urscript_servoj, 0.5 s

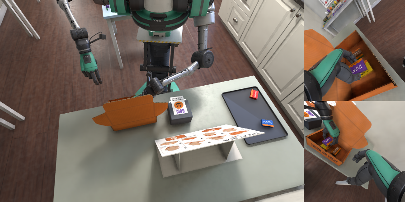R joints 43 99 -46 132 79 -44 19, 399 -288 224, 2 1 -100, 92 39 2, 62, tips 15 8 125, 23 85 126, 6 86 125, -10 40 66, -22 39 60. L joints 42 12 -50 84 51 -67 -25, 475 -71 67, 0 1 -100, -33 94 1, 38, tips 15 -19 124, 24 -71 125, 7 -71 125, -10 -42 56, -22 -41 51. Torso joints 317. Base. Camera 935 91 927, -51 -9 -86, -12 99 -4
servoj([0.7443, 1.7222, -0.8067, 2.3101, 1.3779, -0.7699, 0.3289]) # right
rq_move(90) # right
set_thumb([0.015, 0.008, 0.125]) # right
set_index([0.023, 0.085, 0.126]) # right
set_middle([0.006, 0.086, 0.125]) # right
set_ring([-0.010, 0.040, 0.066]) # right
set_little([-0.022, 0.039, 0.060]) # right
servoj([0.7271, 0.2098, -0.8758, 1.4657, 0.8870, -1.1767, -0.4279]) # left
rq_move(155) # left
set_thumb([0.015, -0.019, 0.124]) # left
set_index([0.024, -0.071, 0.125]) # left
set_middle([0.007, -0.071, 0.125]) # left
set_ring([-0.010, -0.042, 0.056]) # left
set_little([-0.022, -0.041, 0.051]) # left
set_torso([0.317])
set_base([0.000, 0.000, 0.0000])

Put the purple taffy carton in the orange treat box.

servoj([0.7451, 1.7223, -0.8058, 2.3104, 1.3790, -0.7709, 0.3286]) # right
set_thumb([0.015, 0.009, 0.125]) # right
set_index([0.023, 0.086, 0.126]) # right
set_middle([0.006, 0.086, 0.126]) # right
set_little([-0.021, 0.040, 0.059]) # right
servoj([0.6955, 0.2019, -0.8889, 1.4084, 0.8791, -1.1108, -0.4727]) # left
rq_move(151) # left
set_thumb([0.015, -0.017, 0.124]) # left
set_index([0.024, -0.073, 0.125]) # left
set_middle([0.007, -0.072, 0.125]) # left
set_little([-0.021, -0.040, 0.051]) # left
set_base([0.000, 0.000, 0.0004])
